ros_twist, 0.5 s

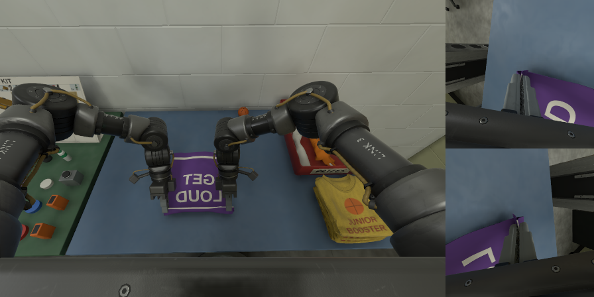R 336 -22 852, -58 -2 -81, -81 -2 58, 3. L 330 206 853, -58 -2 -81, 81 3 -58, 2. Base. Head 0 54. Camera 123 0 1510, 58 0 -81, 0 -100 0

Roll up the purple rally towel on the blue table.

right_twist: {linear: {x: -0.003, y: -0.001, z: -0.023}, angular: {x: -0.01, y: 0.23, z: 0.00}}
right_gripper: {position: 0.002}
left_twist: {linear: {x: -0.004, y: 0.001, z: -0.022}, angular: {x: 0.00, y: 0.22, z: 0.00}}
left_gripper: {position: 0.001}
cmd_vel: {linear: {x: 0.000, y: 0.000}, angular: {z: 0.000}}
head: {pan: 0.00, tilt: 0.00}
